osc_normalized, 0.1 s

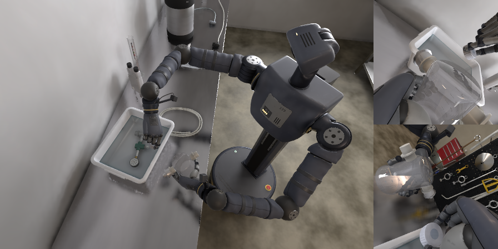R 622 -198 1148, 31 5 -95, 25 96 13, 21, tips 14 22 124, 15 71 126, 7 45 63, -10 43 56, -22 42 50. L 548 -62 1075, -51 -78 -36, -86 42 29, 73, tips 15 -3 124, 21 -90 125, 4 -92 125, -13 -93 122, -27 -91 109. Camera 762 238 1945, -32 -45 -83, -82 57 1

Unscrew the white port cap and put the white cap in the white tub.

[0.063, -0.026, -0.066, 0.133, 0.039, -0.200, 0.88, 0.000, 0.000, 0.000, 0.000, 0.000, 0.000, 0.000, 0.000, 0.000, 0.000, 0.000, 0.000, 0.000, 0.000, 0.000, 0.034, 0.024, 0.003, -0.020, -0.214, -0.035, -0.21, 0.000, 0.000, 0.000, 0.000, 0.000, 0.000, 0.000, 0.000, 0.000, 0.000, 0.000, 0.000, 0.000, 0.000, 0.000]
